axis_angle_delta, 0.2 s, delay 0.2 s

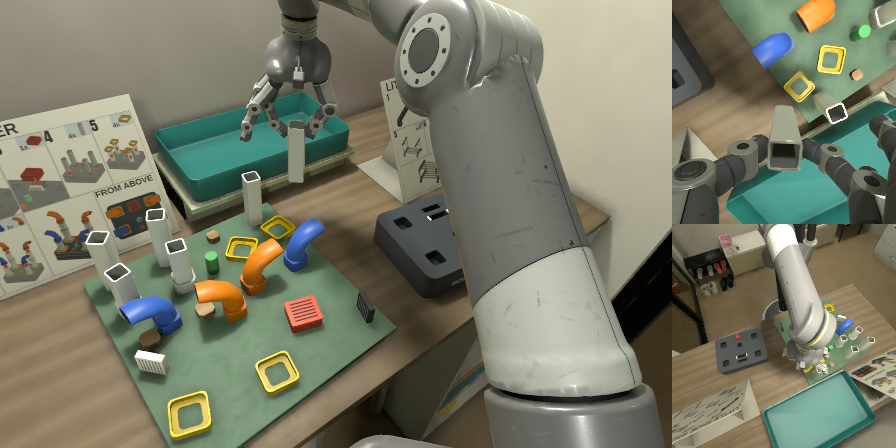R 691 348 262, -1 0 -100, -17 99 0, 27, tips 0 -26 175, 30 94 176, 0 25 178, -30 94 176. Camera -29 191 706, 73 6 -69, 16 -98 8

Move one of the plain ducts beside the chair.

position: 4.4 -7.0 -5.7; gripper: 1.2; thumb: 0.0 1.4 -0.6; index: 0.0 0.0 0.0; middle: 0.0 -2.3 -0.9; ring: 0.0 0.0 0.0
